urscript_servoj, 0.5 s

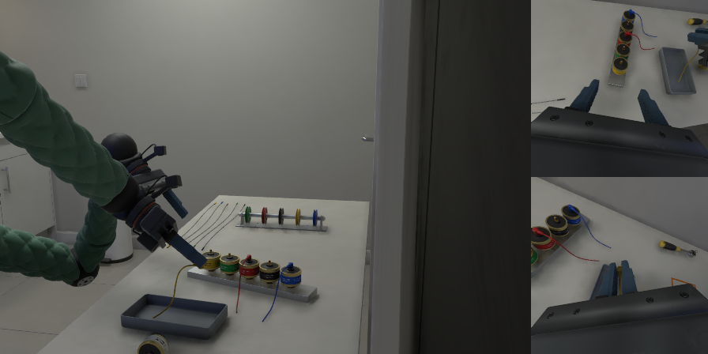R joints 133 -5 -117 108 -107 71 85, 680 254 121, 80 -5 -60, 30 -83 47, 9. L joints 7 56 33 139 -105 98 17, 537 480 131, 69 -20 -69, -27 -96 0, 70. Torso joints 467. Camera 999 -639 491, -20 95 -22, 98 21 -1
servoj([2.3283, -0.0938, -2.0467, 1.8877, -1.8707, 1.2446, 1.4911]) # right
rq_move(234) # right
servoj([0.1214, 0.9848, 0.5755, 2.4326, -1.8262, 1.7035, 0.2976]) # left
rq_move(93) # left
set_torso([0.467])

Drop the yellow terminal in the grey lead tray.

servoj([2.2608, -0.1301, -2.1037, 1.8770, -1.9467, 1.2218, 1.5639]) # right
rq_move(255) # right
servoj([0.1206, 0.9840, 0.5764, 2.4339, -1.8266, 1.7038, 0.2976]) # left
